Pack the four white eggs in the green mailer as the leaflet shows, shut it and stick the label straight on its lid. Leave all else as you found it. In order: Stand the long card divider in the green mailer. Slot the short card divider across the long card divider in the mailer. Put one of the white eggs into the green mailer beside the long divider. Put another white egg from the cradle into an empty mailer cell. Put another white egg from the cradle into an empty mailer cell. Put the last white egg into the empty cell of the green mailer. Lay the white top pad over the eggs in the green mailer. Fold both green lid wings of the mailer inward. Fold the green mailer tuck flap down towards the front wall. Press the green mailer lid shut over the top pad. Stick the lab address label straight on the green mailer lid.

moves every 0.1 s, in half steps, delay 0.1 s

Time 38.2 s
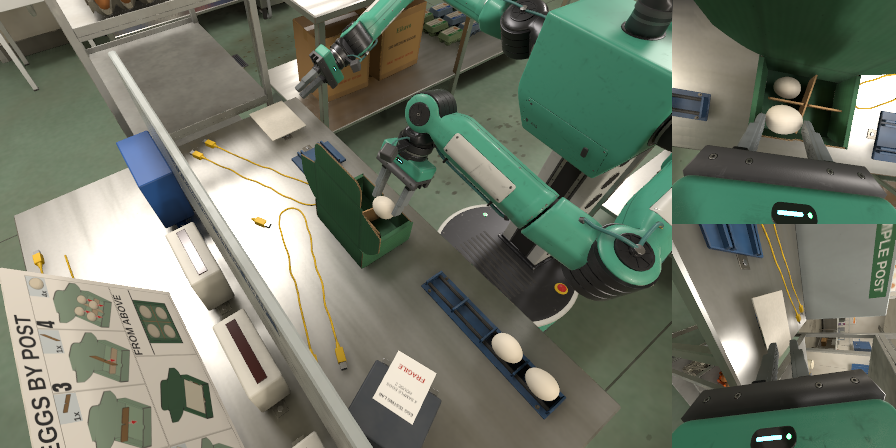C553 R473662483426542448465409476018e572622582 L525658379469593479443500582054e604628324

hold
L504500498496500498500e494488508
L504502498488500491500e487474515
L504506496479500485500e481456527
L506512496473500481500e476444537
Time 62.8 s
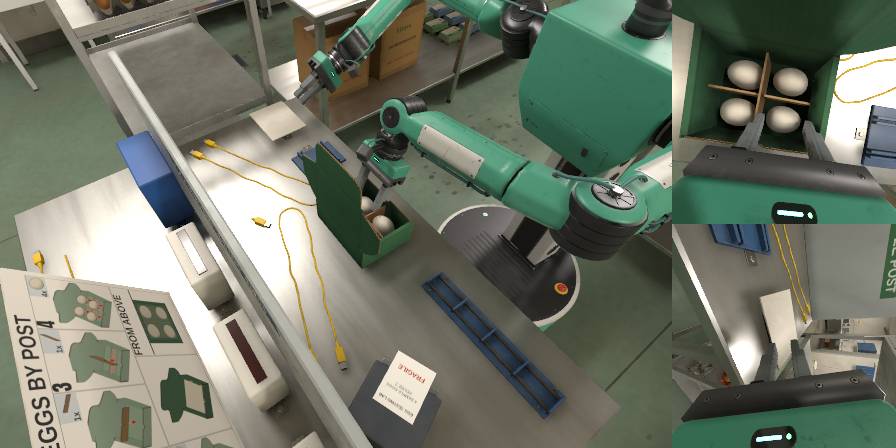C553 R471668482427546449463411474021e570624581 L515669392469593480444499583057e597615335

R487538487504500494500 L476476461496500506500
R485528487 L469492450496500508500
R485518485 L472508456496500506500
R483510487 L484520471498500504500
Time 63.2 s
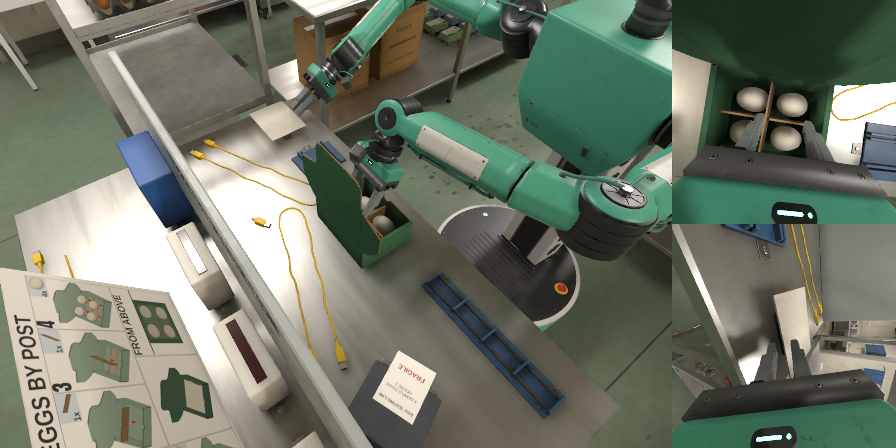C553 R468675480429550450460413471021e565627578 L509665384465591477445500583057e598612334

R485504487 L493522488
R490502491 L500518496
R496498494500500500496 L502512500
L502504502
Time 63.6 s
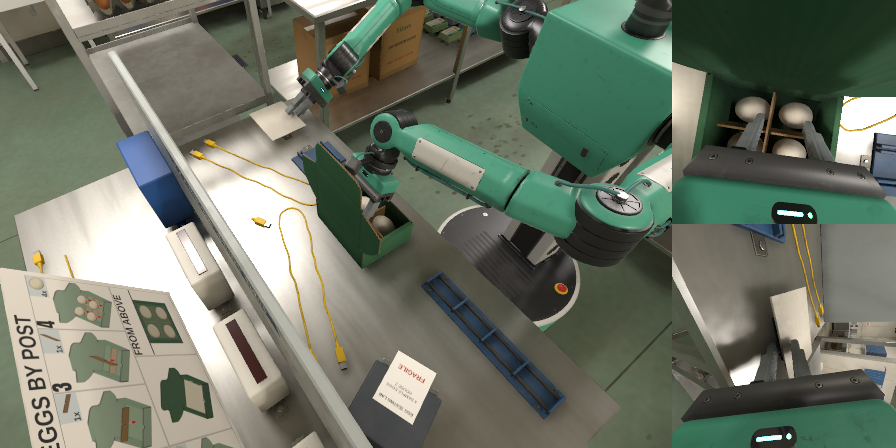C553 R465677477429550450459413471021e562630575 L507670382464590476445500583057e598615333

R502496498500500500496 L500500506
L495498510
R502498500500500500497 L495498510
L498498506
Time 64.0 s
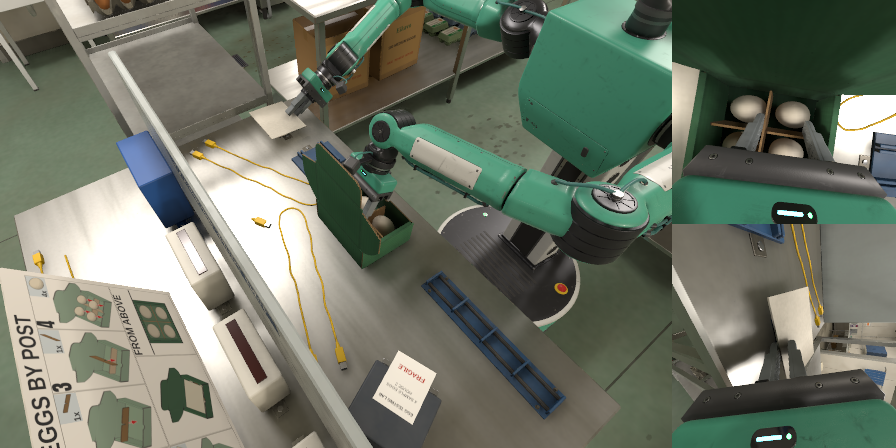C553 R464676477429550450460413471012e561630575 L506670383464590476445500583057e597616334

R502502500502500500497 L500492504
L502484500
L506468496
L512450495
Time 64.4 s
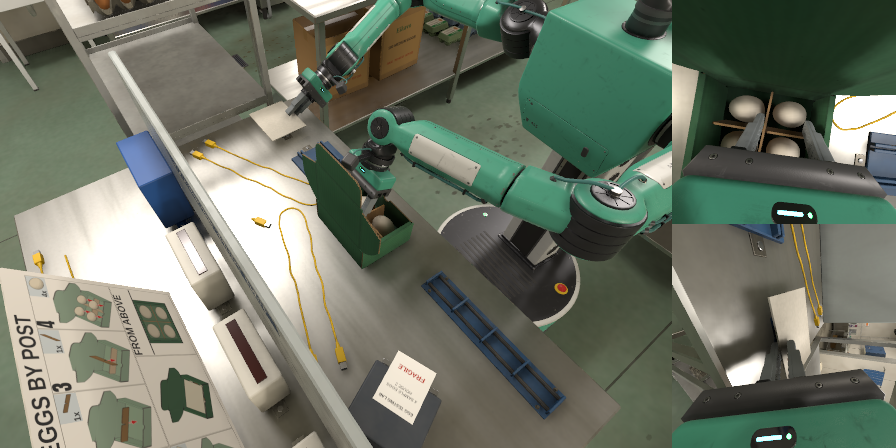C553 R464676477429549450460413471011e561630575 L506668384464590476445500583057e597615335

L521436489500504500496
L531428480500510500500
L538434468500522502496
L543444454500538502500
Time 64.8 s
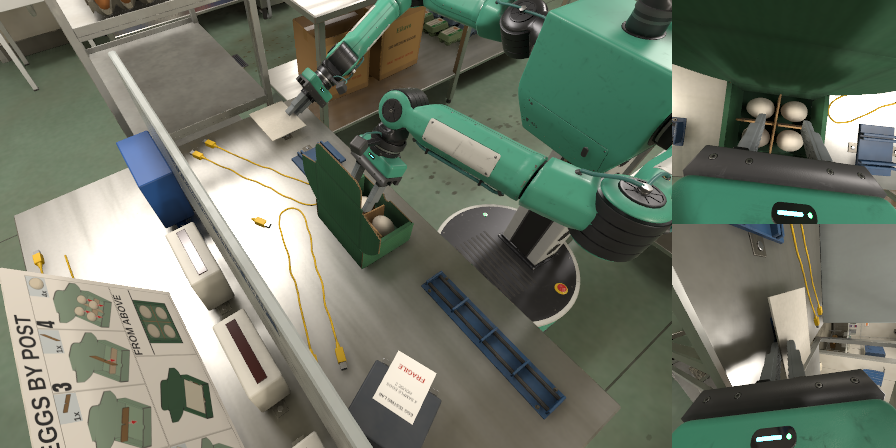C553 R464676477429549450460413471011e561630575 L511655381462590478449500586049e600609331

L543456444500550500496
L545460440500556500500
L545464440500558500496
L545464438500558500500
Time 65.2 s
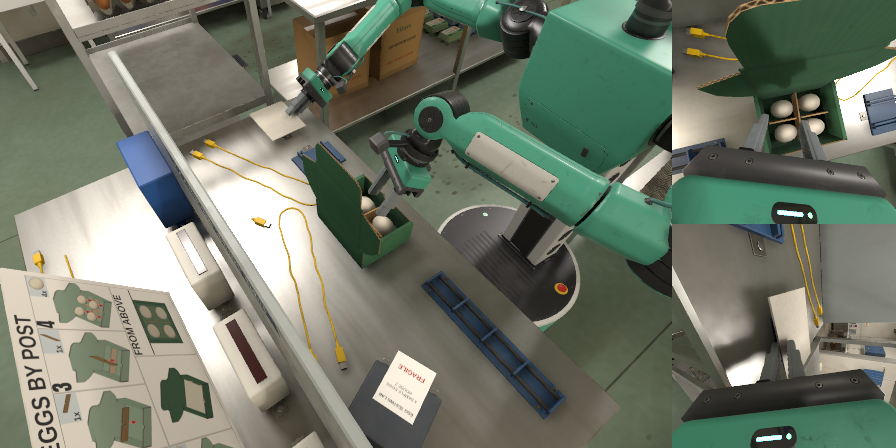C553 R464676477429549450460413471011e561630575 L519646369456590492483500599041e613607316

L545464438502558500496
L545464440502558500500
L537468442500558500496
L523474445500558500500
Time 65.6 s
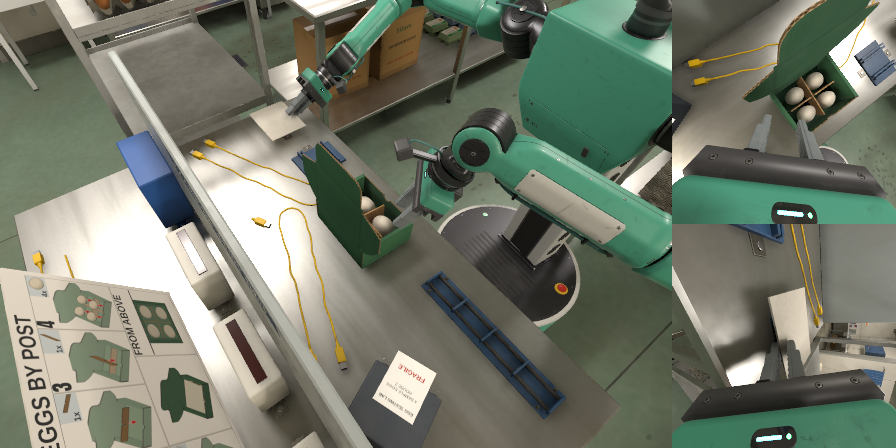C553 R464676477429549450460413471011e561630575 L528639357457590511525500597033e628609303

L501484450500558500496
L478492455500558500500
L464498460500556500496
L462498462500554500500
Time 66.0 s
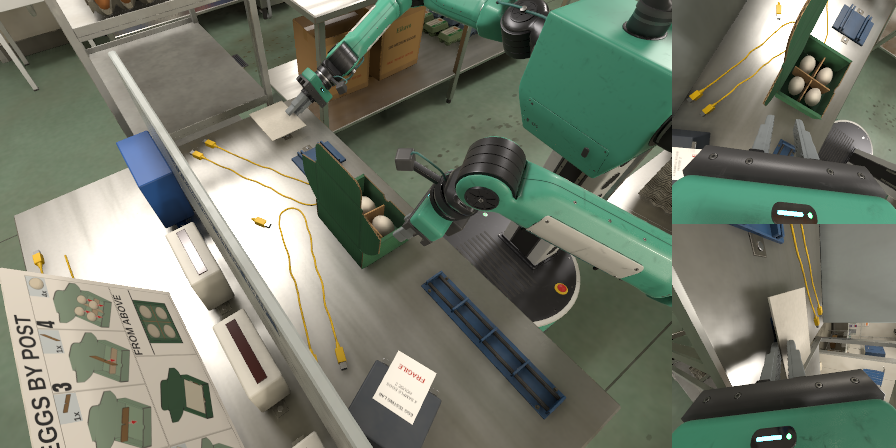C553 R464676477429549450460413471011e561630575 L527636347466590528562499578025e631613301

L468498466500546502496
L479500475500532502500
L489500485498518502500
L496498494498508500500
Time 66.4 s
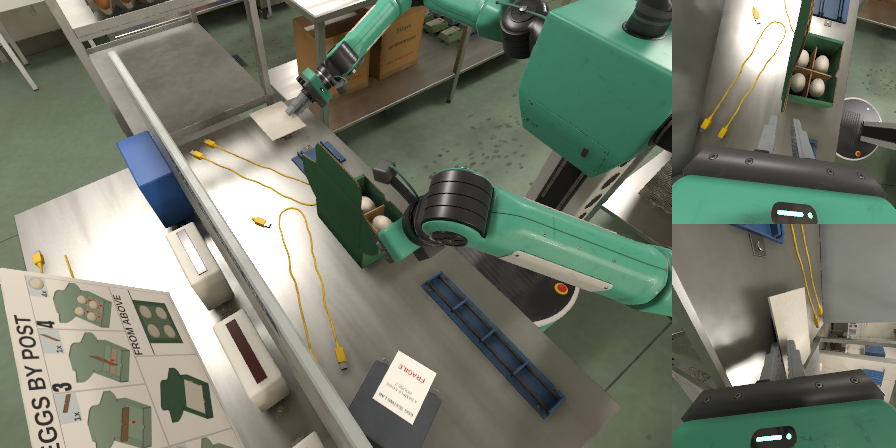C553 R464676477429549450460413471011e561630575 L521636340476590537582499557021e623615306

hold
hold
hold
R504490500
R504478500
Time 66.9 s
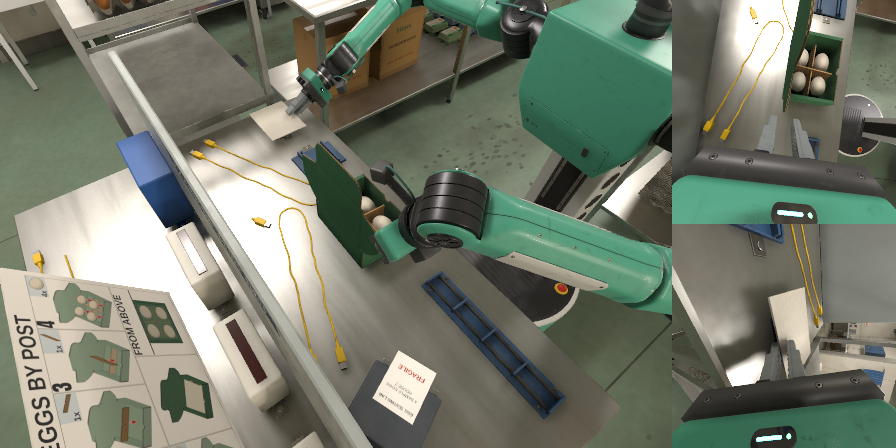C553 R464676477429549450460413471011e561630575 L520636340477590536583499555021e622615307

R504458498 L504498500
R506446494
R515440479500500498497
R524446461
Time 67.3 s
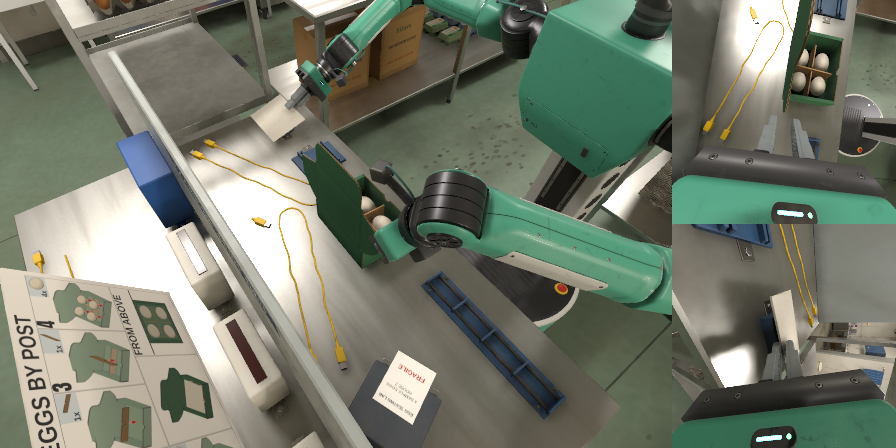C553 R465669477429550450460413471007e562628576 L520636340477590536583499555021e622615307

R537454438502500498500
R548464421504500496500
R555466411504502496500e450518457
R555468409502502496497e445514449
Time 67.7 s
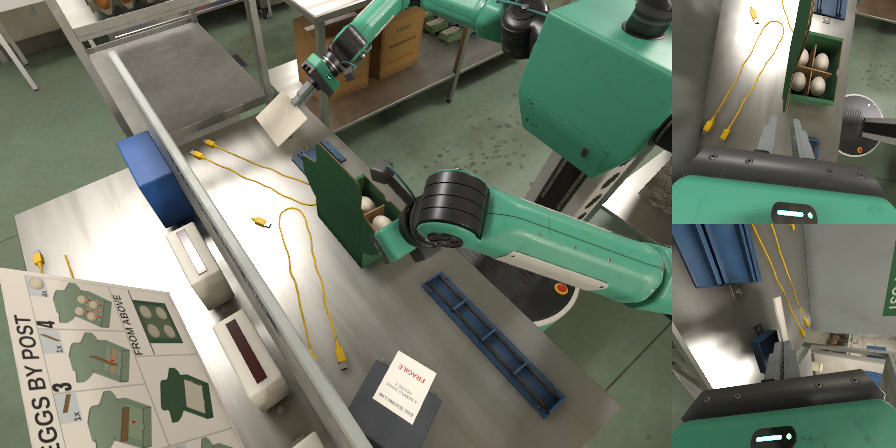C553 R471660465430552451458415470002e558630572 L520636340477590536583499555021e622614307

R555468409502502496500
R557470409502500496500
R557470409502500496506
R557468409502502496500
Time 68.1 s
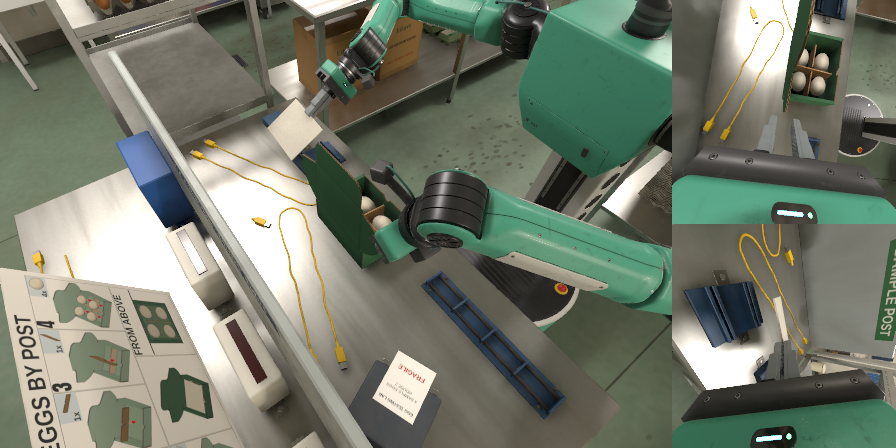C553 R483654447431555453455417469002e547633561 L520636340477590536583499555021e622614307

R557470409502502496500
R555472409504500496500
R555476407504500494500e444502397
R555480407504500492500e448494389
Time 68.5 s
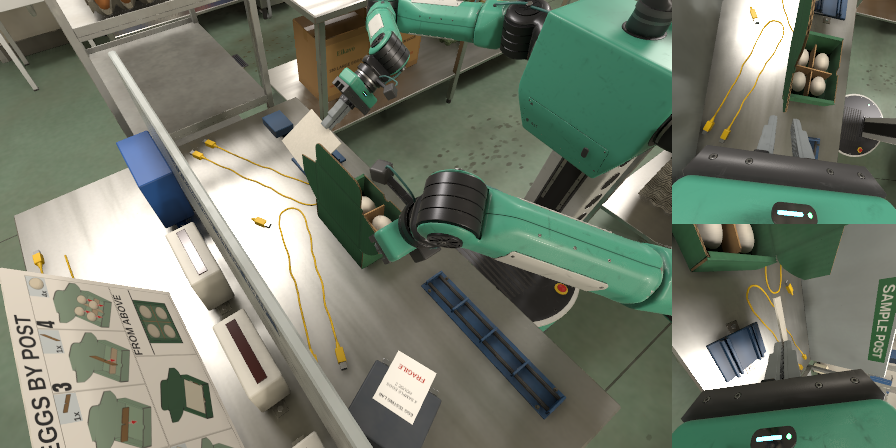C553 R494648428432558455452419467002e534636543 L520636340477590536583499555021e622614307

R555486405506500492500
R553492405507500490500
R553492405507500490500
R555494407507500490500
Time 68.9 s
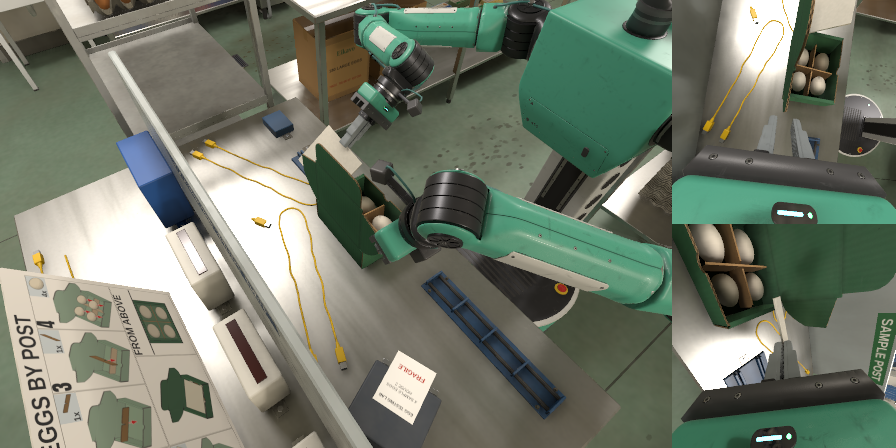C553 R505645408436564458447423464002e524635519 L520636340477590536583499555021e622614307

R553492409507500490500
R549494415505500490500
R538494436502500494500
R526496459502500496500
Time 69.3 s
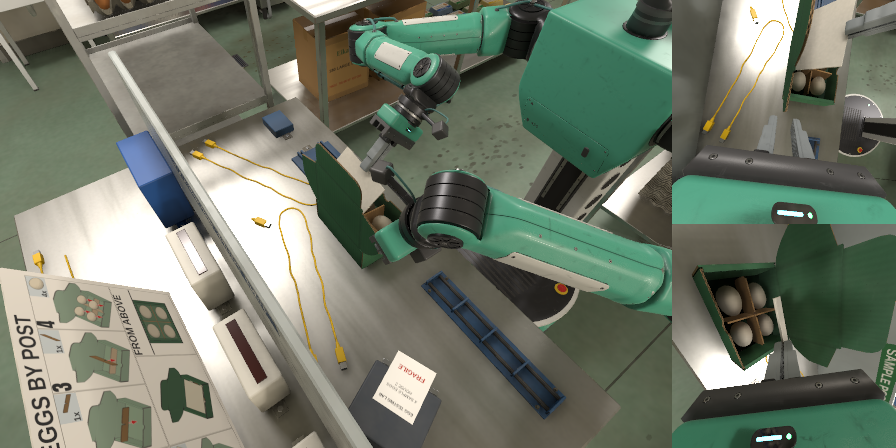C553 R515644389441570461441429461002e521633495 L520636340477590536583499555021e622614307

R513496483
hold
R502498502
hold
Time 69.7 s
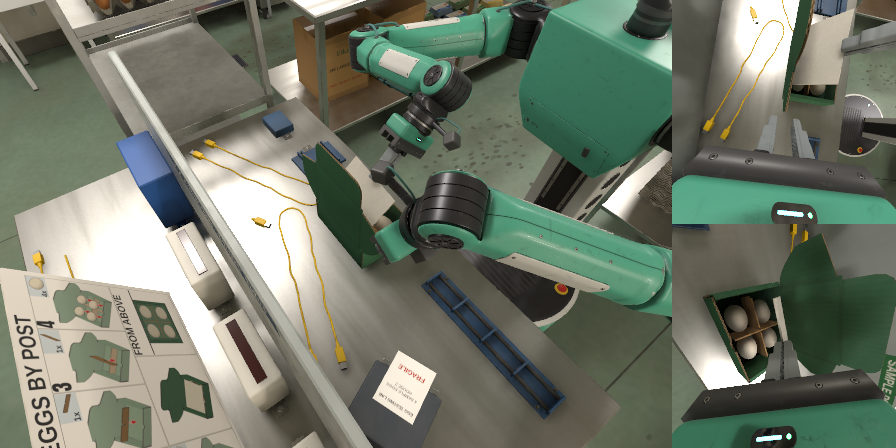C553 R518644383442572462440431460002e521632488 L520636340476590536583499555021e622614307

hold
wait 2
R500498504
hold
hold
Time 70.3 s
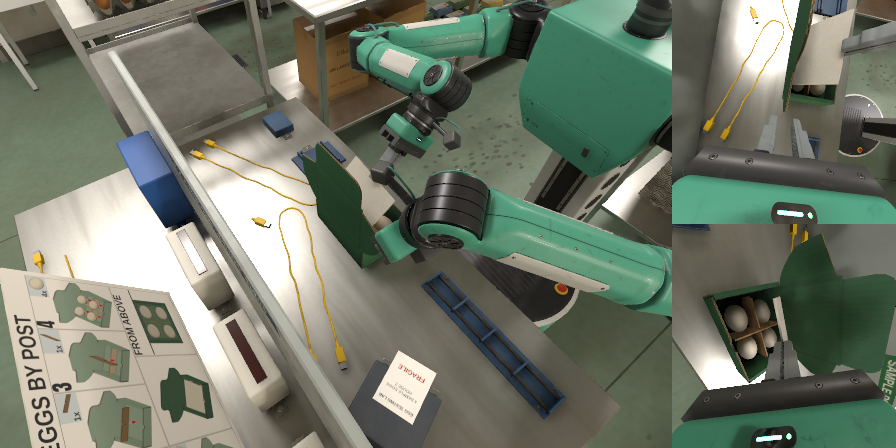C553 R518644383442572462440430460002e521632488 L520636340476590537583499555021e622614307

hold
R498504500
R496510498500498500500
R492520498
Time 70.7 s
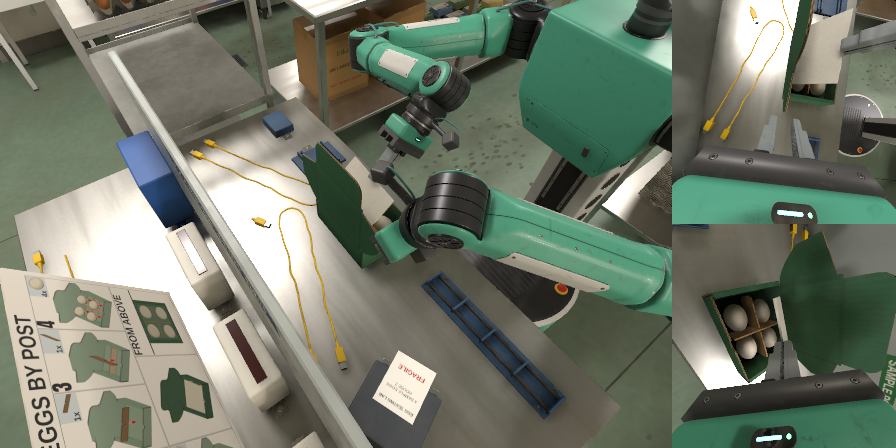C553 R518645383442572462440431460002e521632488 L520636340476590537583499555021e622614307

R490526495500496500500
R490526495
R492524498
R494518498
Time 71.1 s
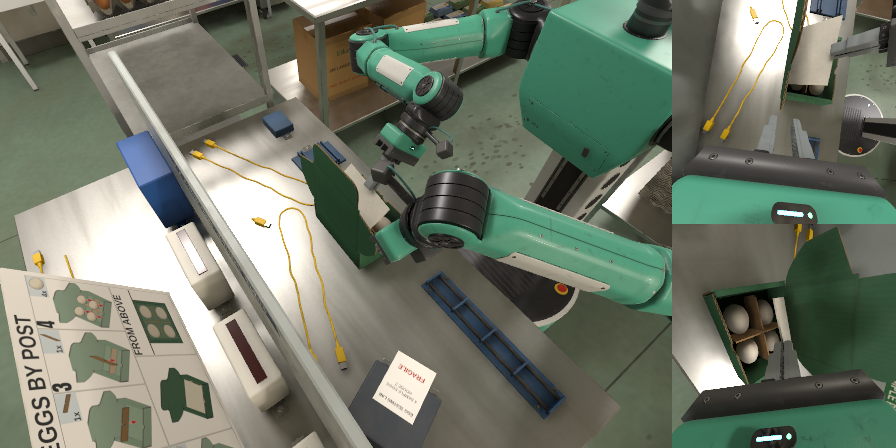C553 R516650382443572461441430459003e521635489 L520636340476590536583499555021e622614307

R496512498500500498519
hold
hold
hold
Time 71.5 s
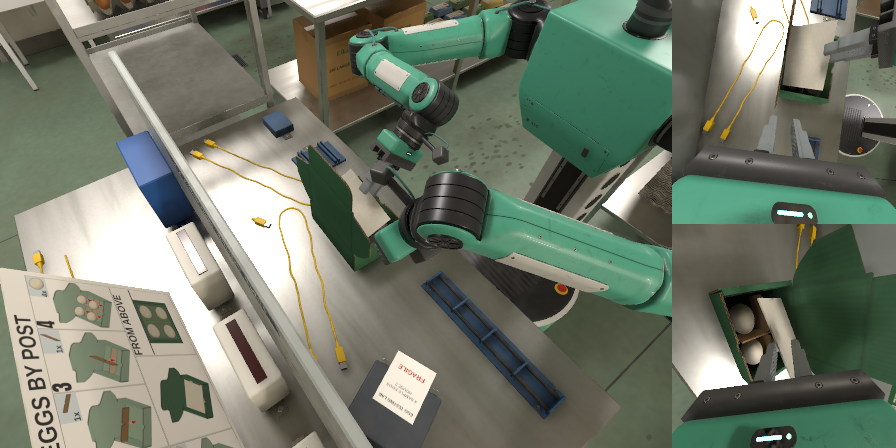C553 R515652382443572461441431458022e521636489 L520636340477590537583499555021e622614307

R504498502
R504502504
R508506506
R512516509502500496500
